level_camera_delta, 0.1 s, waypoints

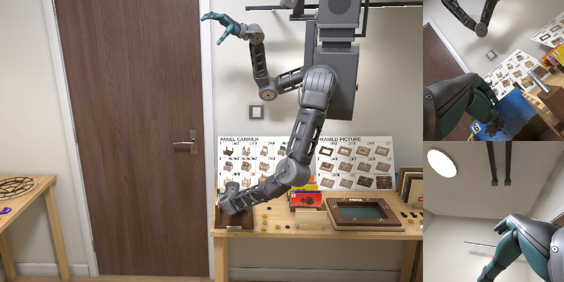R 0 113 1650, -77 34 -54, -47 -88 11, 96, tips 15 -12 123, 21 106 124, 4 106 125, -13 107 122. L 87 878 1609, 3 71 71, -15 70 -70, 13, tips 15 -33 124, 21 -61 125, 4 -61 125, -13 -61 122. Base. Camera 992, -1 35 94, 100 3 0

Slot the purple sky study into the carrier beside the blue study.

R500499500501501501500t500500500 L500470500471500502499t500500500i500500500m500500500r500500500 B500500500
